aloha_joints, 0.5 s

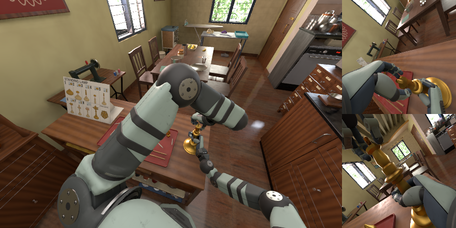R joints 62 5 54 71 -52 26 -19, 523 161 955, 17 98 -2, 98 -17 2, 0, tips 13 39 102, 18 42 105, 4 36 102, -10 38 102. L joints 131 -10 38 90 71 -25 57, 517 126 1067, 0 1 -100, -40 -92 -1, 38, tips 13 -14 104, 20 -65 106, 5 -65 105, -9 -34 55. Torso joints 814. Base. Head 33 46. Camera 123 43 1548, 58 38 -72, 54 -84 0
[2.279, -0.176, 0.672, 1.579, 1.241, -0.437, 0.995, 0.48, 0.013, -0.014, 0.104, 0.020, -0.065, 0.106, 0.005, -0.065, 0.105, -0.009, -0.034, 0.055, 1.087, 0.084, 0.938, 1.246, -0.903, 0.445, -0.325, 0.00, 0.013, 0.039, 0.102, 0.018, 0.042, 0.105, 0.004, 0.036, 0.102, -0.010, 0.038, 0.102, 0.814, 0.000, 0.000, 0.000, 0.570, 0.803]

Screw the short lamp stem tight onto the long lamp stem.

[2.273, -0.184, 0.670, 1.570, 1.248, -0.448, 1.004, 0.49, 0.013, -0.014, 0.104, 0.020, -0.065, 0.106, 0.005, -0.066, 0.105, -0.009, -0.034, 0.055, 1.088, 0.088, 0.937, 1.245, -0.904, 0.441, -0.323, 0.00, 0.020, 0.050, 0.097, 0.016, 0.024, 0.095, 0.004, 0.035, 0.102, -0.010, 0.038, 0.102, 0.814, 0.000, 0.000, 0.000, 0.569, 0.803]
